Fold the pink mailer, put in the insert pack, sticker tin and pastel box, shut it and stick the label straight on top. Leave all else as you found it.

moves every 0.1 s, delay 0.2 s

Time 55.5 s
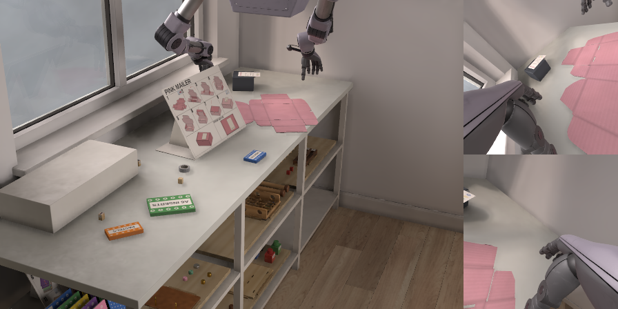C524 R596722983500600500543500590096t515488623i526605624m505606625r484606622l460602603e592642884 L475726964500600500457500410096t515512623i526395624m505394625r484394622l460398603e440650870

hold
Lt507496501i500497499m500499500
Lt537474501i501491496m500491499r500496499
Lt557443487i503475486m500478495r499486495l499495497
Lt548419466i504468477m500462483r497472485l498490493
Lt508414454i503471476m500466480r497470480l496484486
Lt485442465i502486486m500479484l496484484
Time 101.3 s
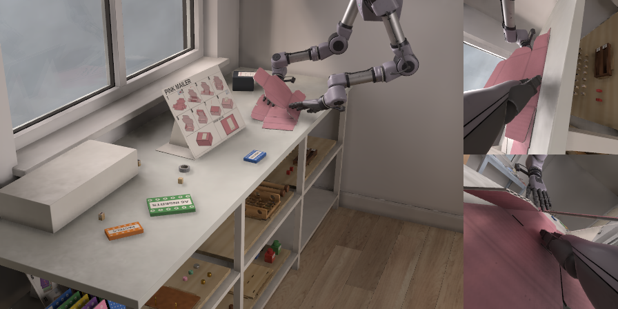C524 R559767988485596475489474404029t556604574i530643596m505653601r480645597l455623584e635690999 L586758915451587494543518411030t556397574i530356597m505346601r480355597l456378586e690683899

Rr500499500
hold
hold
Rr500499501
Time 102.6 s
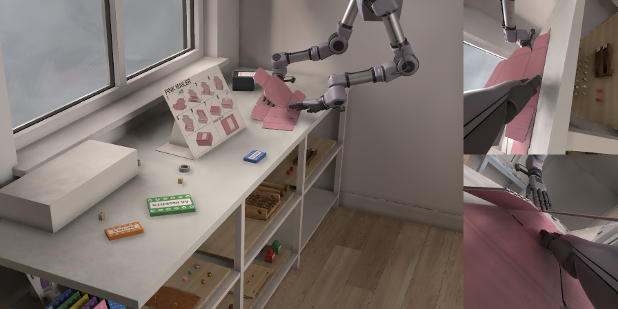C524 R559767988485596475489473404029t556604574i530643597m505653602r480644598l455623584e635690999 L586758915451587494543518411030t556397574i530356597m505346602r480355597l456378586e690683899

Rm500491510r500501498
Rr500500499
hold
Rr500500501 Lm500519516
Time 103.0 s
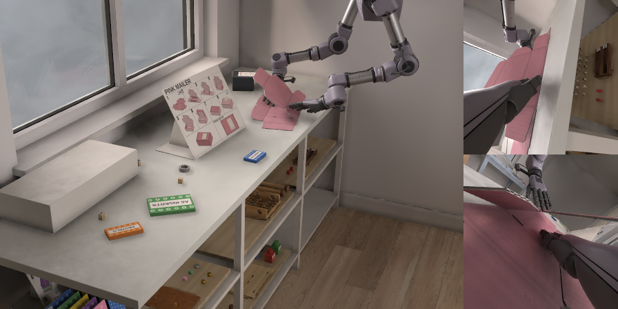C524 R559767989485596475489474404030t556604574i530643597m505654602r480645597l455623584e635690999 L586758915451587494543518411030t556397574i530356597m505346602r480355597l456378586e690683899

Rm500490510
hold
hold
Rm500490509 Lm500519517
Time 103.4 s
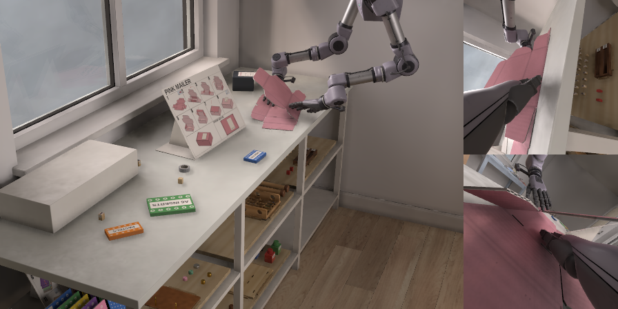C524 R559767989485596475489474404029t556604574i530643597m505654602r480645597l455623584e635690999 L586758915451587494543518411030t556397574i530356597m505347602r480355597l456378586e690683899

Rm500491508 Lm500520517
Ri497481517m500491509
Rm500490510 L510503497498496495500
L527496497502496496500
Rm500490510 L539491493505497495500m500516514
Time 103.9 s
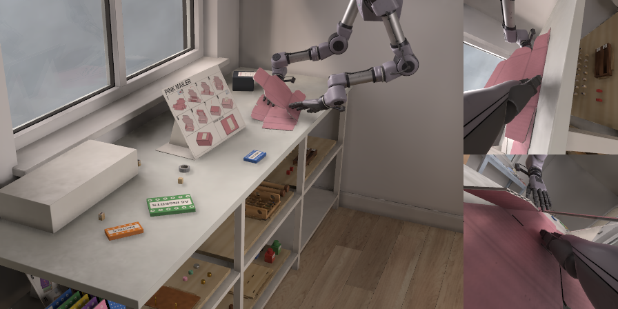C524 R559767989485596475489474404030t556604574i530644596m505654601r480645597l455623584e635690999 L586758915451587494543518411030t556397574i530356597m505347602r480355597l456378586e691683899

L543487490506499493500m500511508
L538484482506503490500m500491494
L533484474504506486500m500486489
L527485468503509484500m500486489
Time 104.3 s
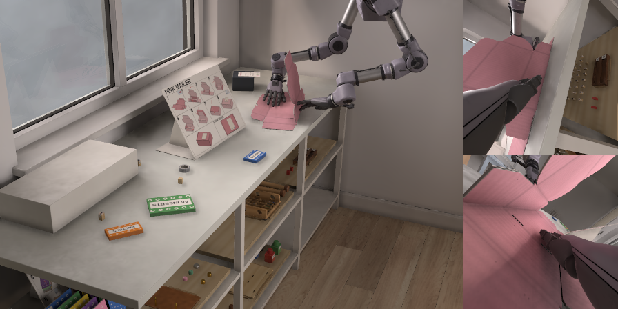C524 R559767988485596475490474404029t556604574i530643597m505653602r480645597l455623584e635690999 L600753912456590501545523414020t556397574i530356597m505367620r480355597l456378586e702676889

L525485467503510483500m500491492
L520489475502507487500m500493493
L511495488501503493500
Ri497481516m500491510 Lm500499498
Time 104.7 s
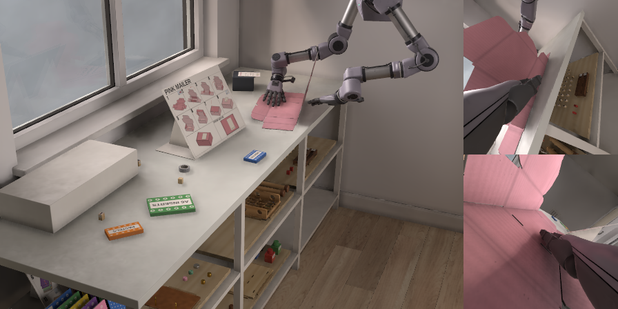C524 R559767988485596475490474404029t556604574i530643597m505653602r480645597l455623584e635690999 L611747900477597509539518410029t556397574i530356597m505349605r480355597l456378586e701669863

Lm500500499
Lm500500499
Rm500492509 Lm500501500
Rm500492508 L503501500m500497496
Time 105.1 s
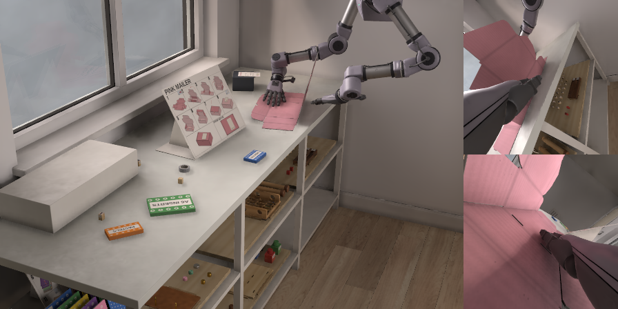C524 R559767988485596475490473404029t556604574i530643597m505653602r480645597l455623584e635690999 L612746899481598510538517409029t556397574i530356597m505349606r480355597l456378586e701668861

Rm500491509 L503502501
Rm500492508
hold
hold
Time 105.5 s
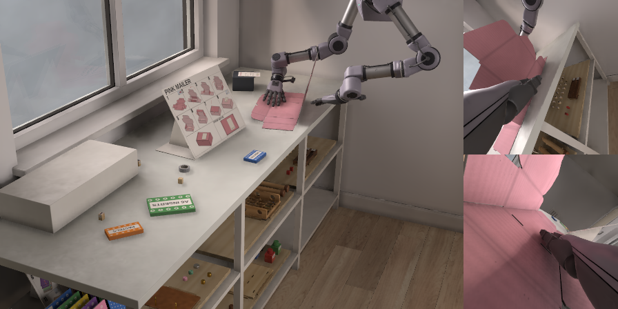C524 R559767988485596475490473404029t556604574i530643597m505653602r480645597l455623584e635690999 L612746899481598510538517409028t556397574i530356597m505350607r480355597l456378586e701668862

hold
Lt504502502i500502503m500500499
Rm500492508 Lt519521513i498511511m500524515r501511510l500502502
L503501500t519550532i497522519m500573515r505553523l505521514
Lt495577544i496529521m500598480r508593500l513563513
Lt451589537i497527516m500572451r507586459l516578479
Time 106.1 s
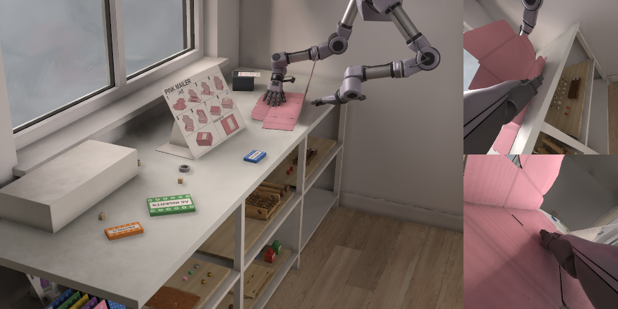C524 R559767988485596475490473404029t556604574i530643597m505653602r480645597l455623584e635690999 L612746899481598510538517409028t569408582i529364605m505367619r481363605l456380588e701668862

Lt443567517m500529456r503546451l511554460
Rm500491508 Lt463536502l503519467
Lt488515497m500501495r500501492
Lt493503499m500500498r500499495l500501494
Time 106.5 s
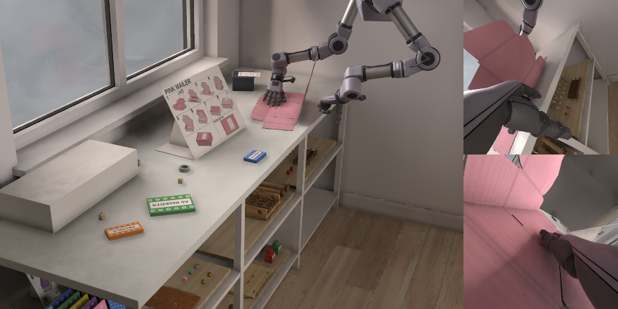C524 R559767988485596475490473404029t556604574i530643597m505653602r480645597l455623584e635690999 L612747899481598510538517409067t522507625i526395624m505456576r489460571l473462565e701668862

L496499495501503500500t494499500i500501500r500499496l500500496
Rm500492508 L486496488501506499500t496491502i500507502m500500499r500500497l500500497
L477493482501509498500t498499500i500501500r500500499
L475493482502510498500t499499500i500502500
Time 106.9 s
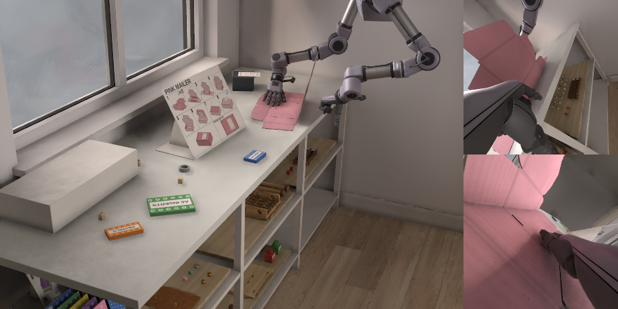C524 R559767988485596475489474404029t556604574i530643597m505653601r480645597l455623584e635690999 L611746898481597511536518408068t516509624i526396625m505456574r489460566l473463560e697669856

L475493481502510498500t500498500i500504500
Rm500492509 L476494482502509498500t500489502i499511502m500500499r500500499l500500499
L476494483501509498500t500477502i498522502m500500497r500500497l500500498
Rr500501498 L476496485501509498500t500500499i500501499m500500501r500500501l500500501
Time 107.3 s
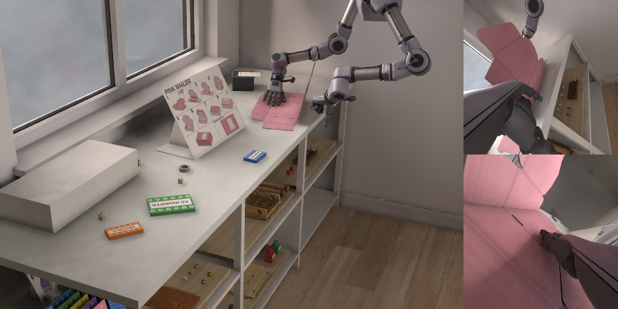C524 R559767988485596475490474404029t556604574i530643597m505653601r480645597l455623584e635690999 L600743891485598516524519405061t515505625i525402626m505456574r489460566l473463559e681668842

Rm500491509r500499500 L475497488501509498500t500505498i500496498
L474499492501509498500t500506498i501494498m500500502r500500502
Ri497480516r500500501 L474500497501509498500t500498499i500503498
L473502500500508497500t500494500i500505501
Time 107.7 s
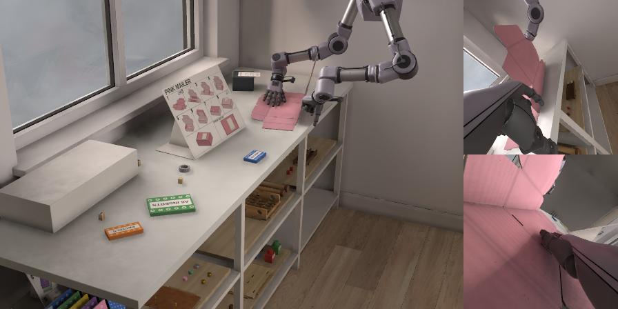C524 R559767988485596475490474404029t556604574i530643597m505653602r480645597l455623584e635690999 L589741885490598519512520403052t515499625i525408626m505457574r489460566l473463560e667672840

L473504504500508497500t501483500i499517499m500500498r500500498l500500498
Ri497480517 L473506506500508498500t500499498i500501497m500500499r500500499l500500499
Ri497481517 L473506508500508498500t500500493i500499493m500500501r500500501
Rm500492509 L473506508499508498500i501496493m500500501r500500501l500500501
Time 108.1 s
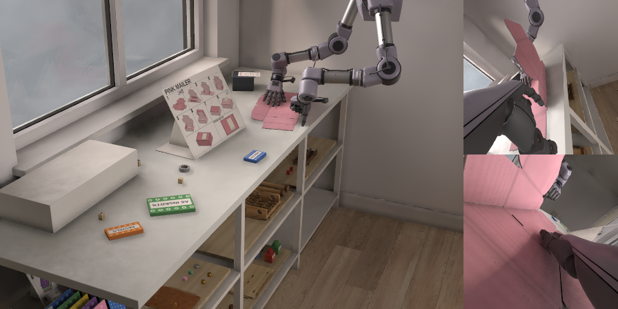C524 R559767988485596475490473404029t556604574i530643597m505653602r480645597l455623584e635690999 L577742885495598521501521402034t516488624i523421625m505456573r489460565l473463559e652681849

L472506509499508498500t500499493i500502493
Ri497480517 L473507508499508498500t500497493i500504493
Ri497480517m500492509r500497503 L474509508499507498500t500496493i500504493
Ri497480517m500493508 L477512508499507498500t500495493i500504495
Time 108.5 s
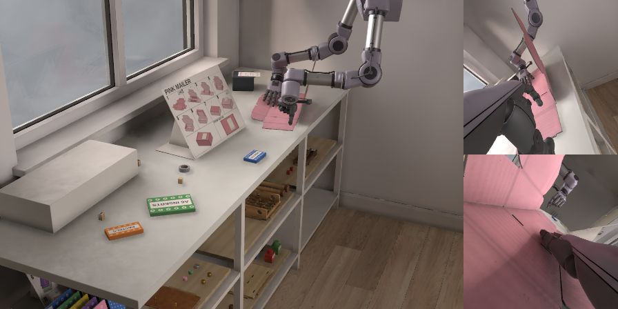C524 R559767989485596475490474404030t556604574i530643597m505654602r480645597l455623584e635690999 L565744889500598521490521403037t516490616i524419616m505456574r489460566l473463559e635686861

Ri497480517r500498501 L483517508499506499500t500495496i500505498
Ri497480517m500492508r500501498 L490523508500505500500t500497500i500503499
Ri497480517m500492509 L497525506500503500500t500491498i499509497m500500498r500500498l500499498
Ri497480517m500492508 L500521504t500498500i500501500m500500501r500501500l500499500
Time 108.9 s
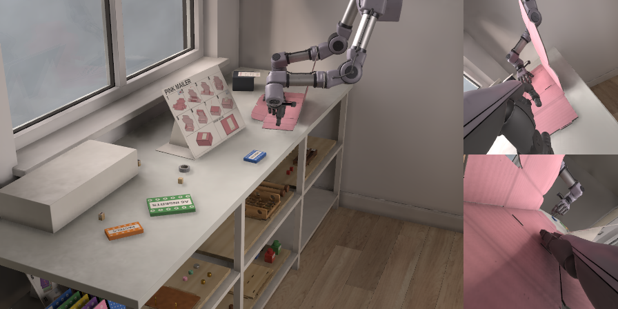C524 R559767989485596475490474404029t556604574i530643597m505654602r480644598l455623584e635690999 L555750892504598521481521404028t516484608i523425610m505456574r489460566l473463560e620685871

Ri497480517r500500501 L503514503m500500501r500500501l500500501
Ri497480517m500491509 L504506505499500500500m500500501r500500501
Rm500493507 L505502507
Rm500493506 L505502509t499501500i500499500
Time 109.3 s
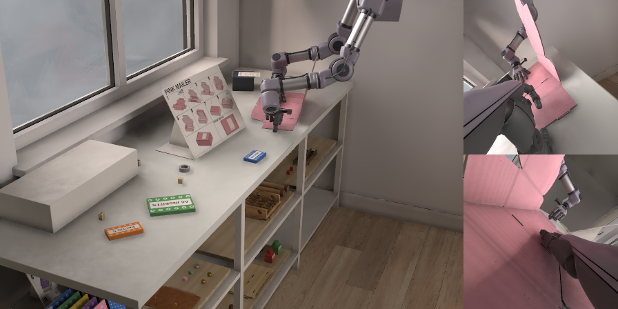C524 R559767988485596475490473404029t556604574i530643597m505653603r480646597l455623584e635690999 L554757894504598521479521405024t516480608i523427609m505457574r489460566l473462560e617685875

Ri497481516m500493506 L505499507
Ri497481516m500493505r500500499 L505495505
Rm500494504 L504491504
Ri497481516m500495504r500500499 L504488504
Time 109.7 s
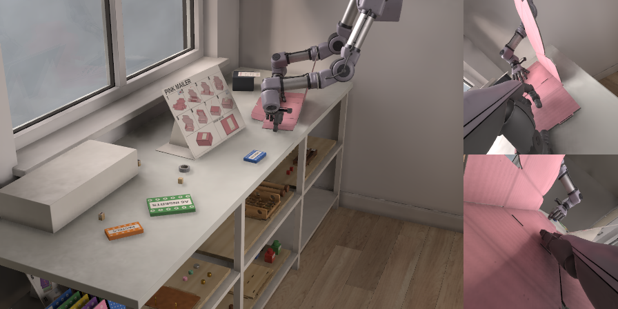C524 R559767988485596475490473404028t556604574i530642598m505653603r480645598l455623584e635690999 L555756896504598520479520404027t515483609i523426610m505456574r489460566l473462560e619686876

Ri497481516m500494505 L504487506t500498499
Ri497481516 L505485509
Ri497481516m500493505r500500501 L505484512t500497499
Rm500494505 L506483515t500496499
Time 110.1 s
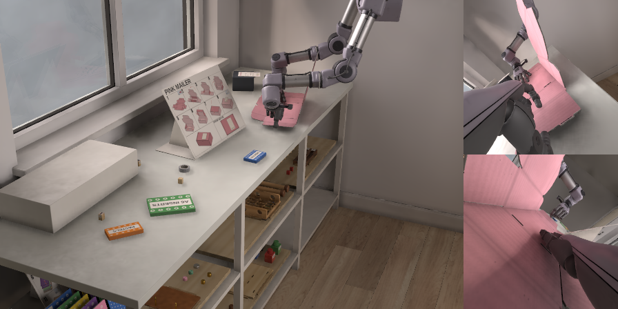C524 R559767988485596475490473404029t556604574i530643597m505653601r480645597l455623584e635690999 L555751897504598520479520404028t515484609i523426610m505456574r489460566l473462560e622687875

L507484518t500495499
Rm500496505 L508485521t500494499
Ri497481517m500495506r500501499 L507491517
Ri497481517 L506497511t500494499
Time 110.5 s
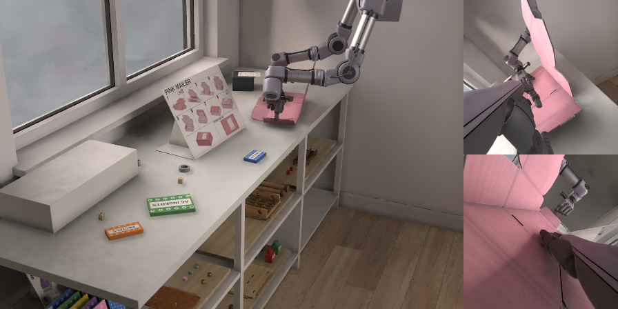C524 R559767988486596475490474404029t556604574i530643597m505652601r480645597l455623584e635690999 L556744902504598519479520404028t516484608i523426610m505456574r489460566l473462560e625688877

R509500503i497480517m500494507r500499500 Lt500494500
R509481503m500493508r500498501
R513470509510499498500 L502504496t500498501
R517467518511502496500i498489508m500501500 L497503485t500502501
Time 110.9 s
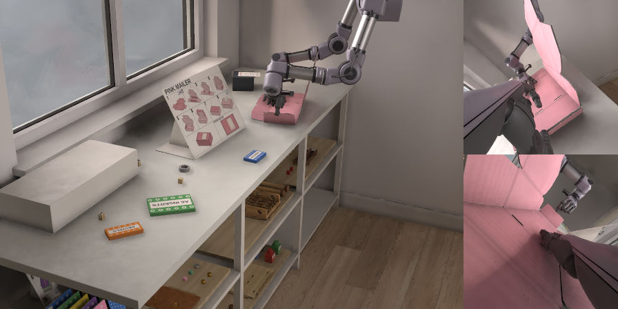C524 R560765989486596477490475404026t556604574i530639601m505650604r480645597l455623584e638691999 L557742905504598520479520404023t516479608i523426610m505456574r489460566l473462560e626689878

R520469523510504494500i501508495m500504497 L494504476t500503500
R523469526510505493500i502516487m500505496 L494505474t500503500
R523470527509505493500i502514487m500504496 L497504482
R522469528509505492500i501509491 L498502491
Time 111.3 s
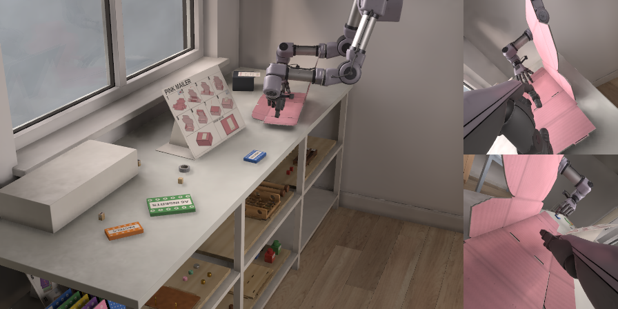C524 R568751998492599491485489402024t555604574i529634606m505651604r480644597l455623584e649693999 L556744898504598520479521404025t516481608i523426610m505456574r489460566l473462560e623687873

R517478521507504494500
R509488511
hold
R499500500500500499500
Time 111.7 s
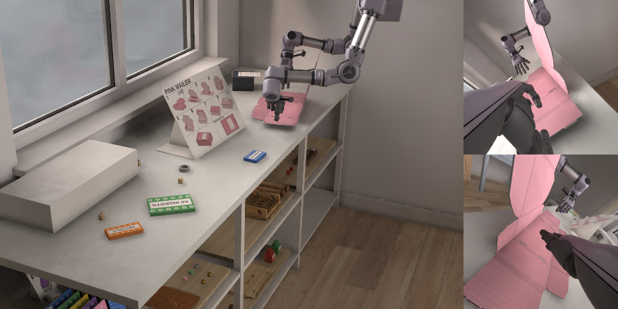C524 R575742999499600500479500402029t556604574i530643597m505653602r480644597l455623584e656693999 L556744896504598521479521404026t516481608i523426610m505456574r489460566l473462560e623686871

hold
R500500500
hold
L499500500
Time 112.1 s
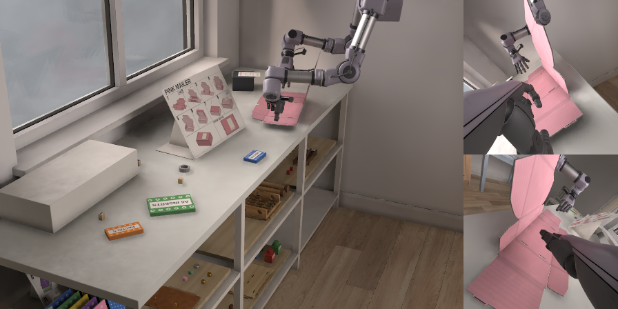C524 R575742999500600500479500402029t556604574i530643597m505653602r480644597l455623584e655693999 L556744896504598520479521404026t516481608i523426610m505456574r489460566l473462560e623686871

L498500500
L498500500
L499500500
hold
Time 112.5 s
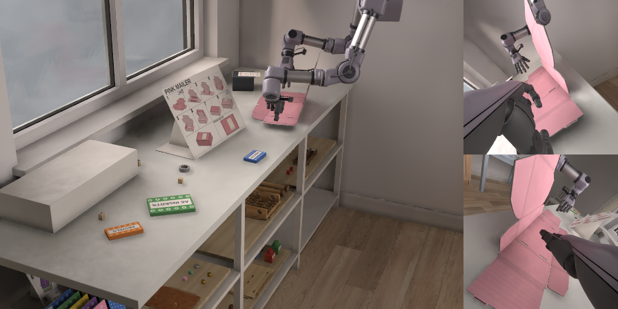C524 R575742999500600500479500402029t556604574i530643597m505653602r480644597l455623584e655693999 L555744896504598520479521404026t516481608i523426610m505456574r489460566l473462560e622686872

hold
Rt502499501i500499501m500499501
Rt517484510i499491509m500483514r501494507
Rt522456528i498478519m500436523r504456523l504481515
Rt503428543i497474520m500402494r508412507l513441517
Rt461412541i497475516m500417458r507410467l517420486
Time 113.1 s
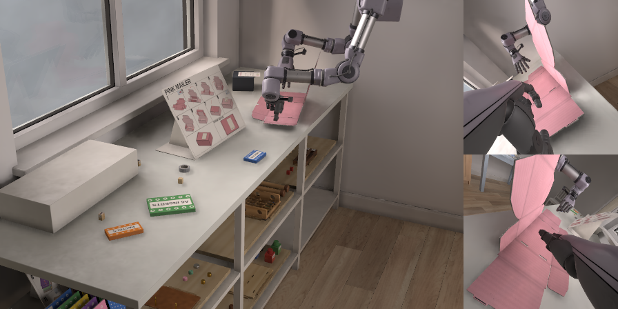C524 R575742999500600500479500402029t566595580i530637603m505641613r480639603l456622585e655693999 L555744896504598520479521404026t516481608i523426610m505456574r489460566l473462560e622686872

Rt442427522i498482510m500459455r504448449l512441460
Rt458460506m500491477r501485464l504477464
Rt482480497m500498493
Rt491492497m500500495r500499495l500499494
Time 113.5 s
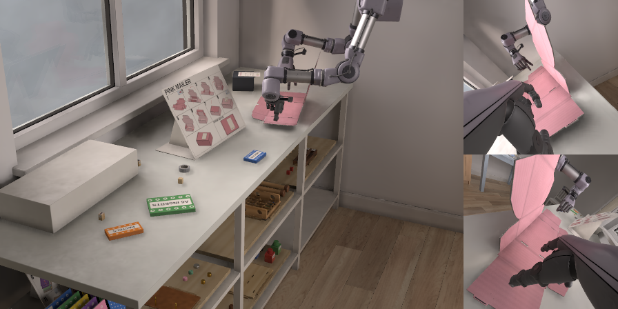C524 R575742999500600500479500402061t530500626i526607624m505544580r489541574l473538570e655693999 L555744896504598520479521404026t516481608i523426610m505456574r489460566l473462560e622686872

R501501501t493499499i500499500l500500496 L502500503t500502500i500498500
R502501504498500500500 L505500509498502501500
R504502506497500501500t499505501i500498500 L508501514497504501500t500502500i500498500
R504502508497500501500t500506502i500499500 L509501518497504501500t500503502i500497502
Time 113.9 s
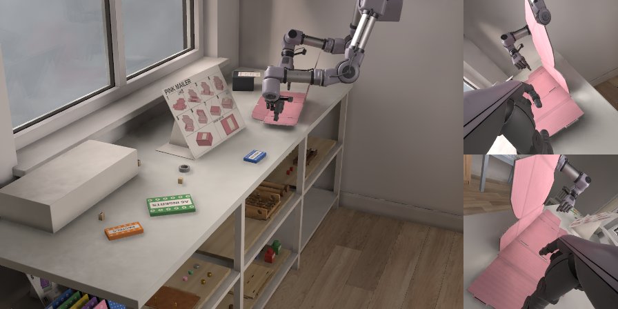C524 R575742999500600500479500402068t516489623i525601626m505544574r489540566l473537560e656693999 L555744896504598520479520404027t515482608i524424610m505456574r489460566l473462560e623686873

R504502506497500501500t500515504i499490502m500500498r500501498l500500498 L509500516497504501500t500502501i500498501
R504502506496500501500t500501500i501504498m500500501r500501500l500500499 L510500516497504501500t500504504i500496504
R505503507496500501500t500499499i501506498m500500501r500500501l500500501 L509500516497504501500i500497504
R505503508497500500500i501508497m500500501l500500501 L509501516497504501500t500504505i500496506
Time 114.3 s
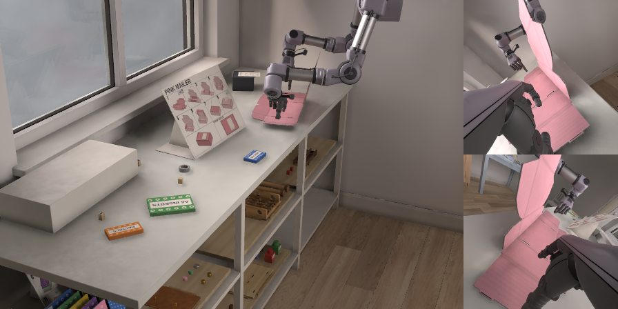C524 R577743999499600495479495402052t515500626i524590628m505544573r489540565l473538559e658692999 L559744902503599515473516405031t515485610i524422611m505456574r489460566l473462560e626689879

R504503506497500500500t499501499i500501498 L509501516497504501500i500499502
R503502506497501501500t500503499i500498498 L509500516497504501500t500504505i500497505
R504502507497501501500t500504500i500496498 L509500516497504501500i500498503
R504502507497500501500t500505500 L510501516497503500500t500504506i500496506
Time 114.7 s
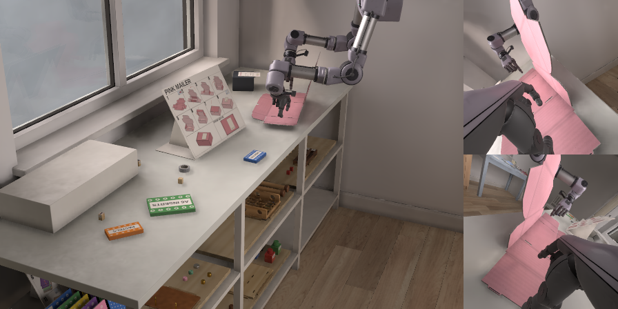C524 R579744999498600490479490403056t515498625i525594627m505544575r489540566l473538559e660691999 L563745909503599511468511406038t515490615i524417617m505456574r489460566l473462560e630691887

R504503506497500501500t500506497i500497499 L509501516497503500500t500502503i500498502
R504503505497500501500i500494495 L509500516497504501500t500504505i500496505
R504504506497500501500t500505493i500494493 L509500516497504501500t500502502i500498502
R504504506497500501500t500504493i500496493 L509500516497504501500t500503502i500496502
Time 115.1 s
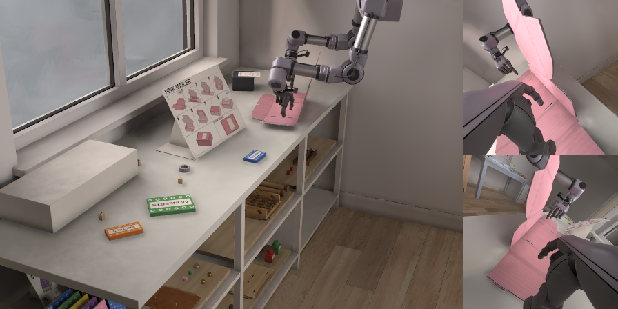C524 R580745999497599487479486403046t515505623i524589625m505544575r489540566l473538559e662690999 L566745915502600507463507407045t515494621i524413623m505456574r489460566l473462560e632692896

R504504505497500500500t500504493i500496493 L509502516497504501500i500499501
R503505505497500500500t500505495i500496496 L510506516497504501500t500505501i500496501
R503507504497500501500t500510499i499490498m500500498r500500498l500500499 L508511514497503501500t500502500i500499500
R502509502t500500499i500500499m500500499r500500499l500500501 L505517509498502501500t500504500i500497500
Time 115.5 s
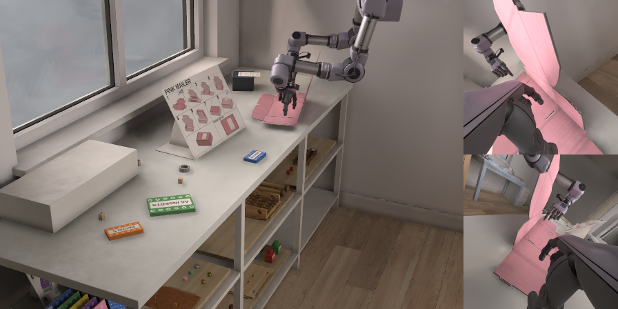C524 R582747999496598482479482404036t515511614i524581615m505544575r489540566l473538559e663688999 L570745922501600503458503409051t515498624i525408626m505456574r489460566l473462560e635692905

R501513500499500500500t500501495i500499495m500500501l500500501 L502520504t500502500
R500516497i500500496m500500501r500500501 L501519500
R499518496t500503496i500497497 L499516499
R499517497t500503500i500497499l500500499 L500513500
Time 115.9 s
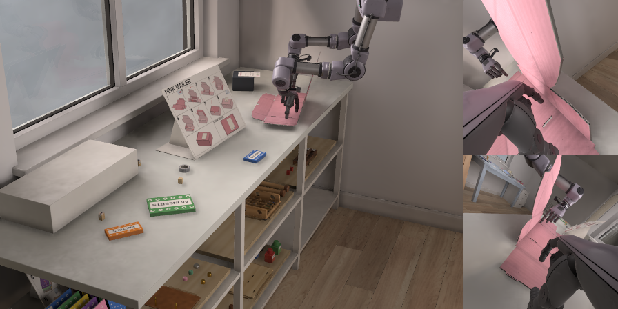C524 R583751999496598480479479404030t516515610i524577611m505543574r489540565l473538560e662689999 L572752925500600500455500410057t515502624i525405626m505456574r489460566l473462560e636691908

R500513497t501512498i499488496m500500497r500500498l500500497 L501514500
R500507496t500501500i500499500m500500499r500500501l500500499 L501514500500500500500i500502500
R499502494m500500501r500500501l500500501 Lt499502500i500503500
R499500492r500500501
